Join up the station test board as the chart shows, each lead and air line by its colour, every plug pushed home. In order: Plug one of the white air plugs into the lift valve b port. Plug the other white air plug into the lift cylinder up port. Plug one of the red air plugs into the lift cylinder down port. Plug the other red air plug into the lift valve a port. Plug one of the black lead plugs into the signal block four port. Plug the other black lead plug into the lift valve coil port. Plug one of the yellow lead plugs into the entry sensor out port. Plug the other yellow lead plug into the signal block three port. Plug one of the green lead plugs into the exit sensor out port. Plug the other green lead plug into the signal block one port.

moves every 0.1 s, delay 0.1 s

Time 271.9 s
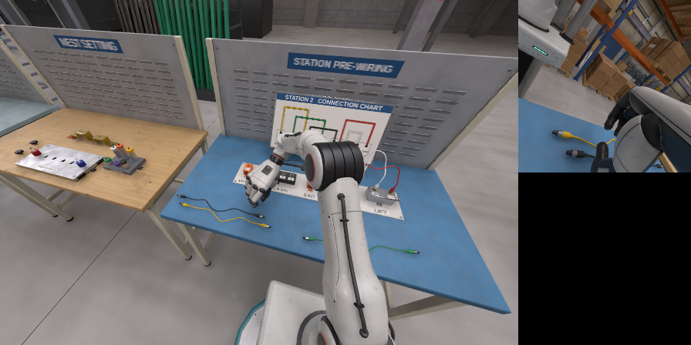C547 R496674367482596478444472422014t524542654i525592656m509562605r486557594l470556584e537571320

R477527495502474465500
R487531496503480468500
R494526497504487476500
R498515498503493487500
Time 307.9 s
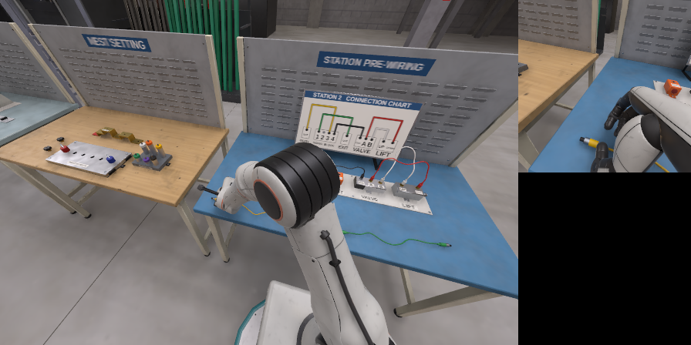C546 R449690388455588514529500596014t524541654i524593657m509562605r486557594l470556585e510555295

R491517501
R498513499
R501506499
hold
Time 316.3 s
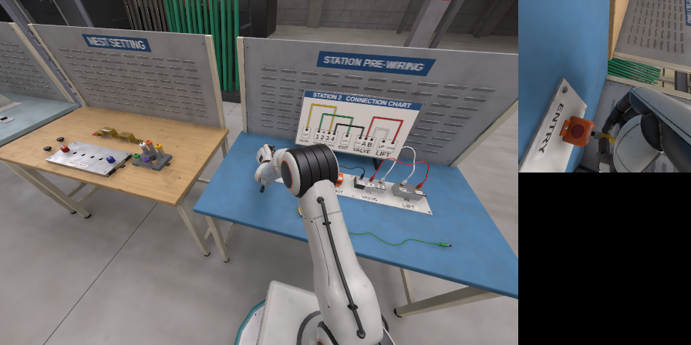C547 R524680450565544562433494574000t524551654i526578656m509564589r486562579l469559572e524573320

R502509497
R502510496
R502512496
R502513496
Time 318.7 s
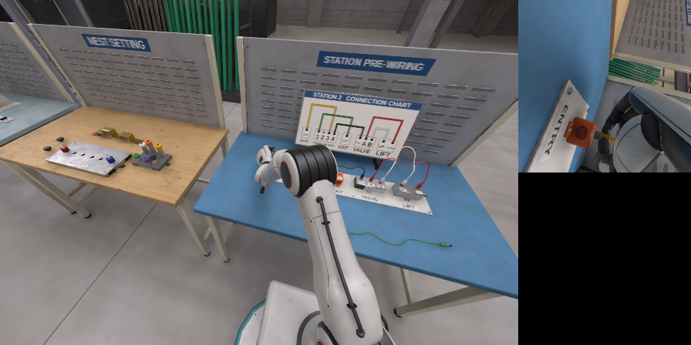C547 R524681450565544562433494574000t525551654i526578656m509564589r486562579l469559572e524573320

hold
hold
hold
Rt505521489i504482489
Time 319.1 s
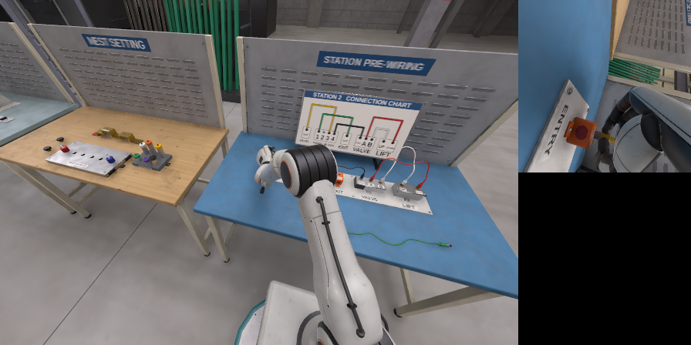C547 R524681450565544562433494574000t525551654i526578656m509564589r486562579l469559572e524573320

hold
hold
hold
hold
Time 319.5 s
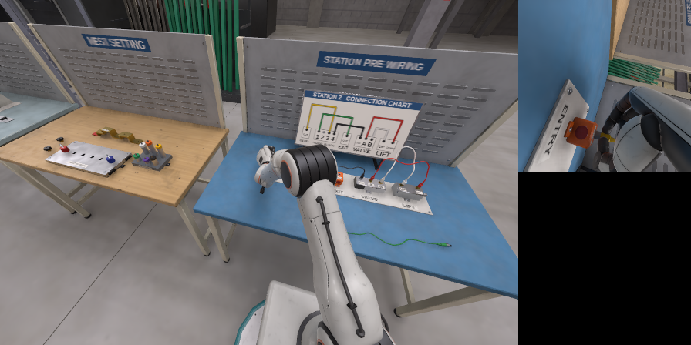C547 R524681450565544562433494574000t525551654i526578656m509564589r486562579l469559572e524573320

hold
hold
hold
hold
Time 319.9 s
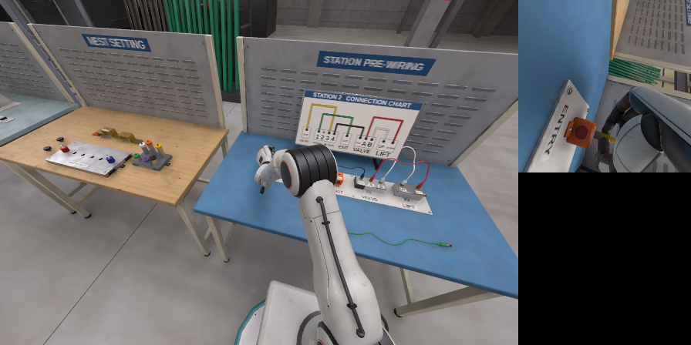C547 R524681450565544562433494574000t525551654i526578656m509564589r486562579l469559572e524573320

hold
hold
hold
hold
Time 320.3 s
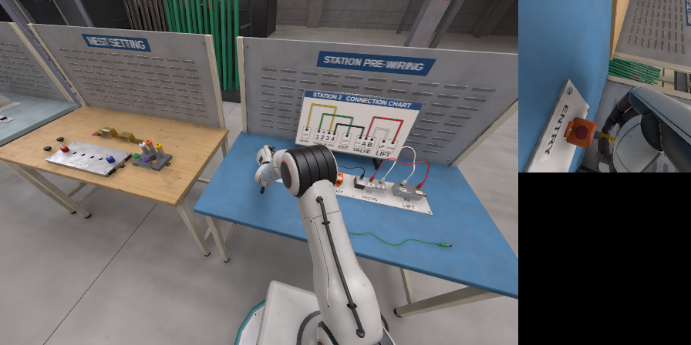C547 R524681450565544562433494574000t525551654i526578656m509564589r486562579l469559572e524573320

hold
hold
hold
hold
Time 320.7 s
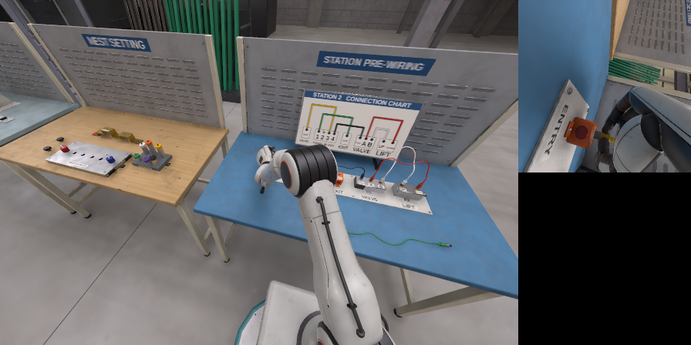C547 R524681450565544562433494574000t525551654i526578656m509564589r486562579l469559572e524573320

hold
hold
hold
hold
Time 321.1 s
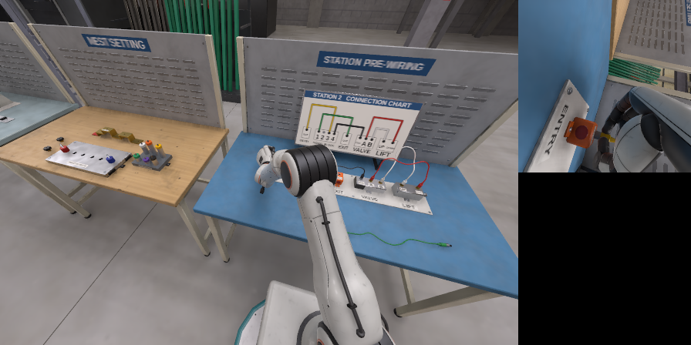C547 R524681450565544562433494574000t525551654i526578656m509564589r486562579l469559572e524573320

hold
hold
hold
hold
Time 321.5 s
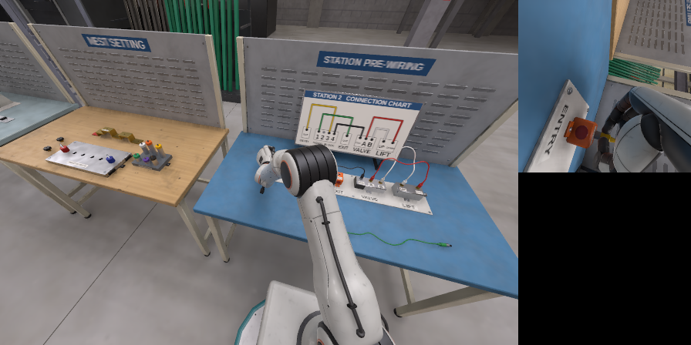C547 R524681450565544562433494574000t525551654i526578656m509564589r486562579l469559572e524573320

hold
hold
hold
hold
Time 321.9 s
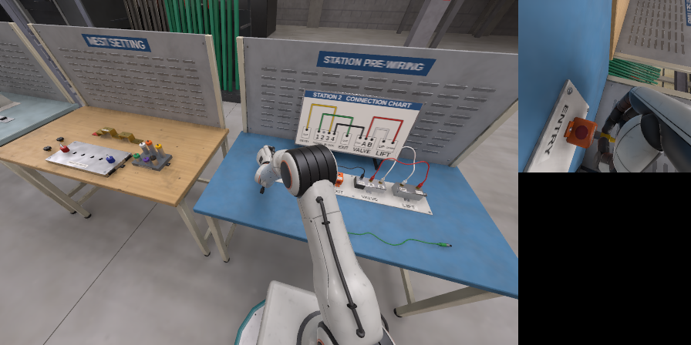C547 R524681450565544562433494574000t525551654i526578656m509564589r486562579l469559572e524573320

hold
hold
hold
hold
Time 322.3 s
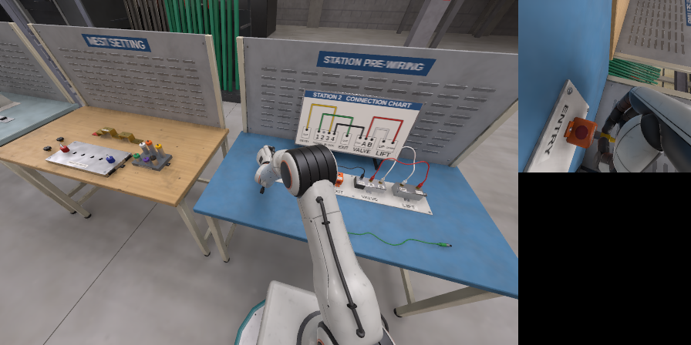C547 R524681450565544562433494574000t525551654i526578656m509564589r486562579l469559572e524573320

hold
hold
hold
hold
